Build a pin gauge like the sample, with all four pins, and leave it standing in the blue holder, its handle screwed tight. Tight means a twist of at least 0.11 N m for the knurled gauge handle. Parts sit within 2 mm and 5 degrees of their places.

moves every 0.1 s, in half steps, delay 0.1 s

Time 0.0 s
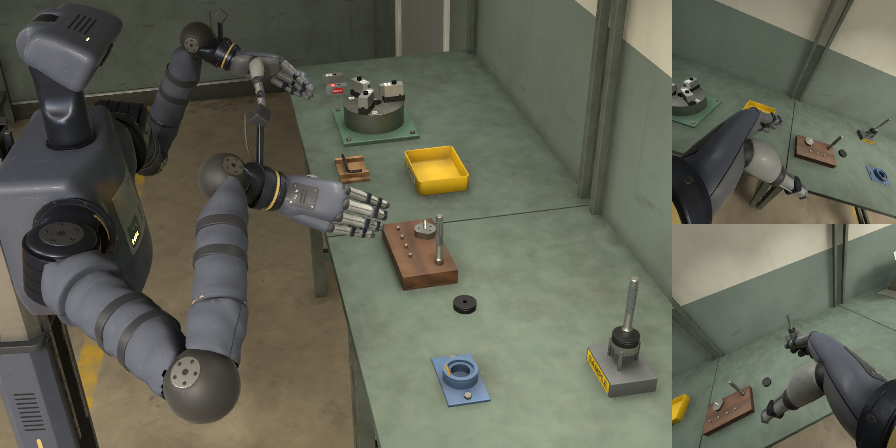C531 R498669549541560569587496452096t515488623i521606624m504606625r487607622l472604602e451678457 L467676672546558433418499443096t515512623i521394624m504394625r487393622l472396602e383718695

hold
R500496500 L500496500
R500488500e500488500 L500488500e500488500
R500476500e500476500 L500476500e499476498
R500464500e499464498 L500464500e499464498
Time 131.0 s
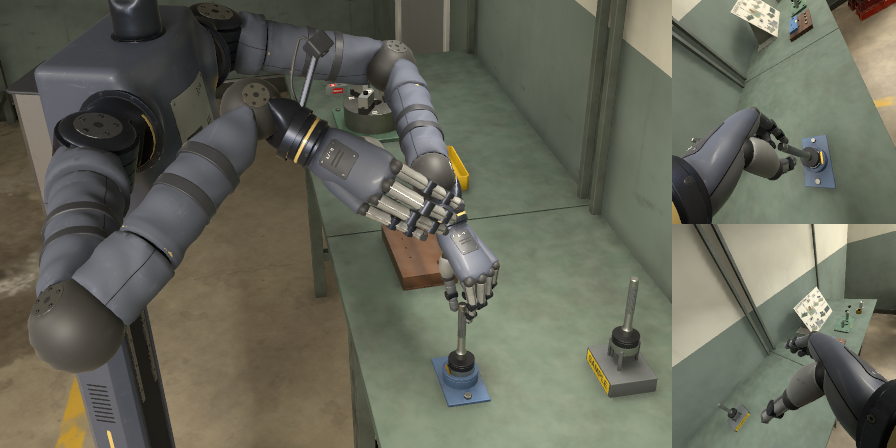C531 R521624479572560535546497411096t515488623i521606624m504606625r487607622l472604602e429631428 L541713535499600500443499582010t515471625i515435626m506457574r490460566l478461560e519647633

L501500497501398497500
L502500499501392497500
L502500499502390499500e489536410
L500500500503392501500
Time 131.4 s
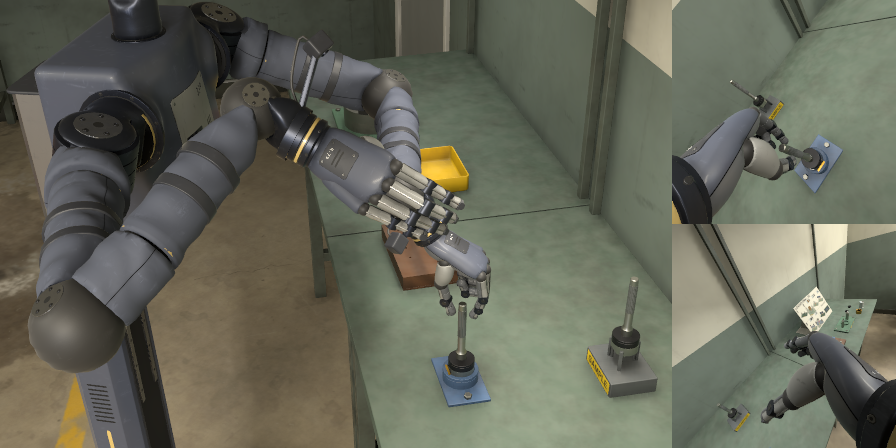C531 R521624479572560535546497411096t515488623i521606624m504606625r487607622l472604602e429631428 L541713534500600499402500520010t515471625i515435626m506457574r490460566l478461560e516657623

L497500499503402501500
L497502499503418501500e480518421
L497502502503450501500
hold
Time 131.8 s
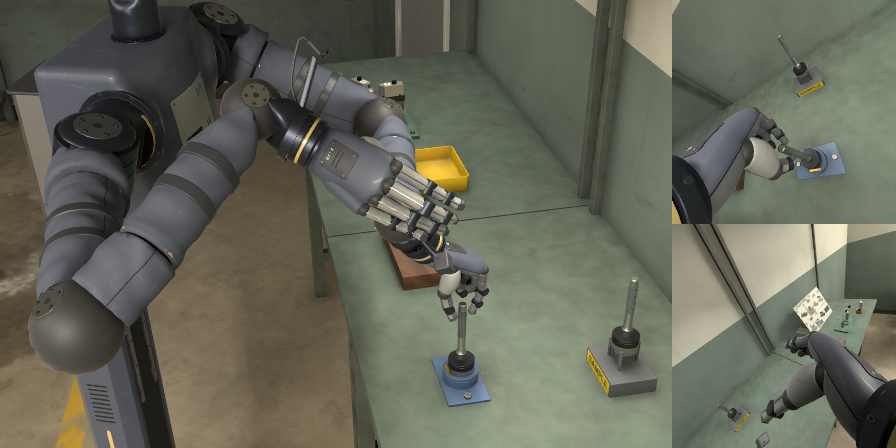C531 R521624478572560535546497411096t515488623i521606624m504606625r487607622l472604602e429631428 L541713534500600499410500456010t515471625i515435626m506457574r490460566l478461560e513663605

hold
hold
L500500500500500500500t500496500i500504500
Lt500494500i500505500
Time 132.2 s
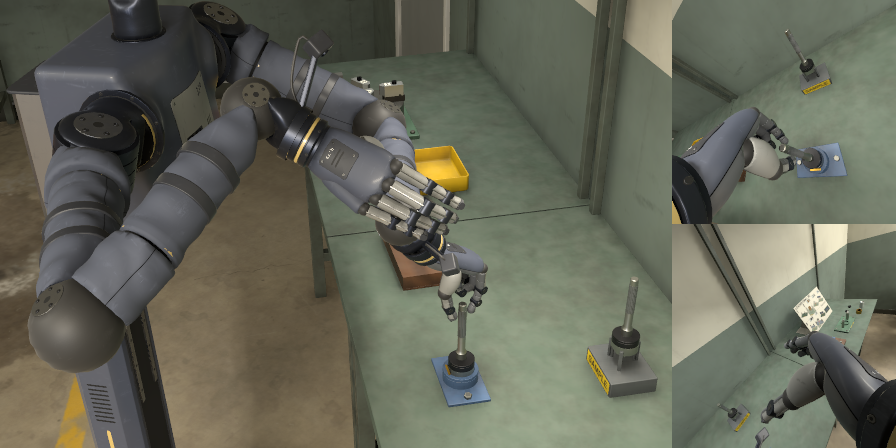C531 R521624479572560535546497411096t515488623i521606624m504606625r487607622l472604602e429631428 L541713534500600500412500453010t515471625i515435626m506457574r490460566l478461560e512663603

Li501506500
Lt500495500i501506500
hold
Lt500496498i500505498
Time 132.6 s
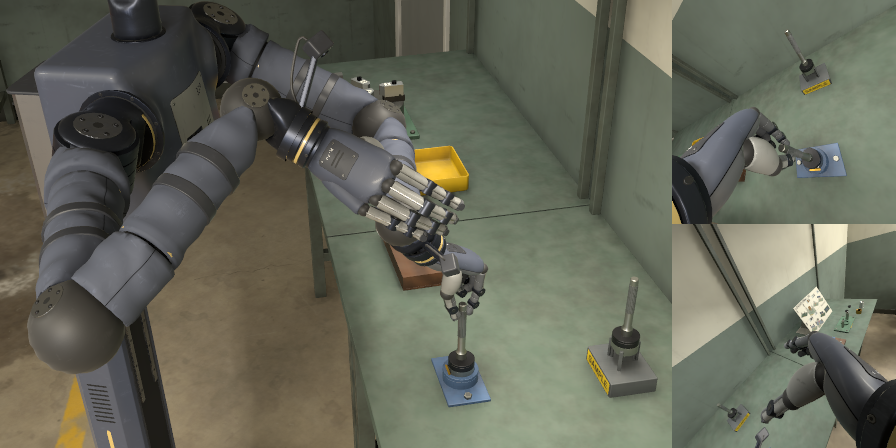C531 R521624478572560535546497411096t515488623i521606624m504606625r487607622l472604602e429631428 L541713534500600500412500453002t515466625i516441626m506457574r490460566l478461560e512663603

Lt500491497i501508497m500500498r500500498l501500498
Lt501488496i502511496m500500497r500500497
Li502511496m500500497r500500497l501500497
Lt501488496i502512496m500500497r500500497
Lm500500497r500500497l501500498
L500500500m500500497r500500497l500500498
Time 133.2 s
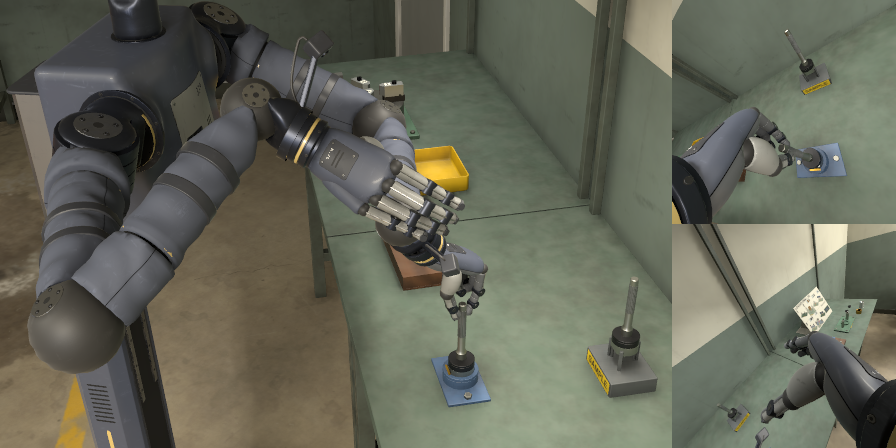C531 R521624478572560535546497411096t515488623i521606624m504606625r487607622l472604602e429631428 L541713534500600500412500453001t515465624i516442626m506456570r490460562l479460556e512663603

L500500500500502500500
L500500500500528500500m500500497r500499497l500500498
L500500500500558500500
L501500502500584500500m500500497r500499498l500499498e521476576
L499500503500600500500
